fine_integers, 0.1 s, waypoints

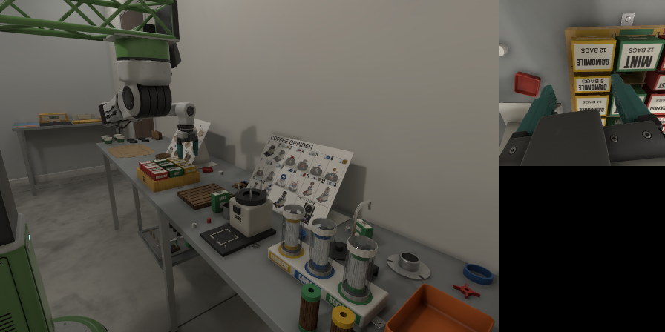R 634 409 134, 0 1 -100, -99 -16 0, 80. Base. Camera 75 -808 483, 59 75 -30, 79 -62 1
63398,40931,13380,-23909,20306,129,8011,0,0,0

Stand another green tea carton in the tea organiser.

65434,28913,14490,-25520,18401,83,8011,-50,8,-1
